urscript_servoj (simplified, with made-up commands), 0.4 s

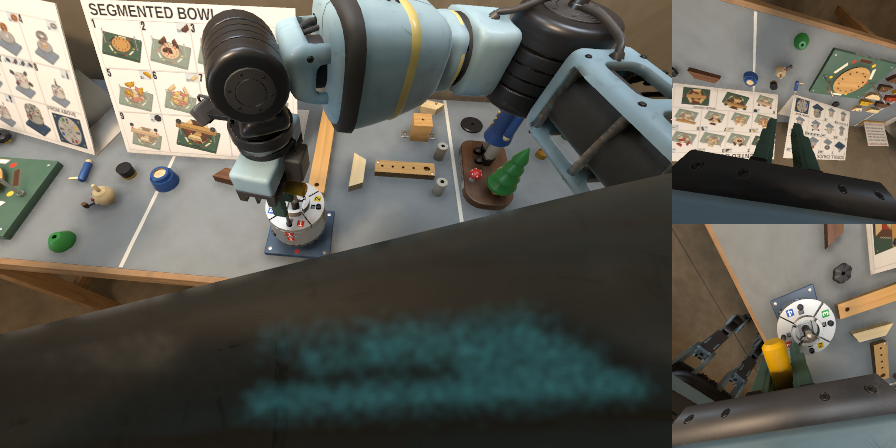R joints 99 15 -85 107 88 -95 -150, 371 -5 174, -1 -1 -100, 88 -47 -1, 18. L joints 147 77 -118 122 82 -72 25, 467 380 315, 58 -1 -82, 30 94 19, 21. Torso joints 494. Base. Head -15 60. Camera 108 -17 542, 48 -13 -87, -26 -97 0
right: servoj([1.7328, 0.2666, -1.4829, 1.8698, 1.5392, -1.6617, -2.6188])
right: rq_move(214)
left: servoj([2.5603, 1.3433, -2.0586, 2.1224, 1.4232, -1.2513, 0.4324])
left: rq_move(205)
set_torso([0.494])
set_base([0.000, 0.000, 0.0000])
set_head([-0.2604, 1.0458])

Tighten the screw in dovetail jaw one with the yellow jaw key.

right: servoj([1.7191, 0.2692, -1.4710, 1.8730, 1.5239, -1.6718, -2.1135])
right: rq_move(255)
left: servoj([2.5603, 1.3425, -2.0584, 2.1212, 1.4236, -1.2511, 0.4320])
set_base([0.000, 0.000, 0.0004])
